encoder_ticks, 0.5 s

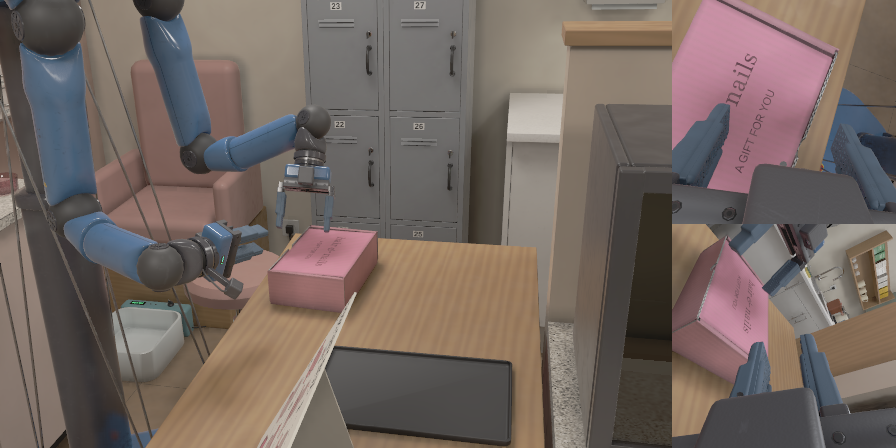R joints 35 -11 107 83 -100 -159, 408 -180 179, 43 89 -14, 32 -1 95, 29. L joints -12 5 110 33 -105 -58, 443 17 133, 0 -53 -85, -99 -13 8, 89. Torso joints 796. Base. Camera 857 -1396 730, -22 90 -38, 97 22 -3
2446,1918,3263,2989,910,240,29,1908,2105,3298,2418,854,1392,89,796,0,0,2048

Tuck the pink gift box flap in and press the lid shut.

2447,1918,3264,2990,909,240,29,2097,2071,3389,2459,761,1276,89,796,0,0,2048
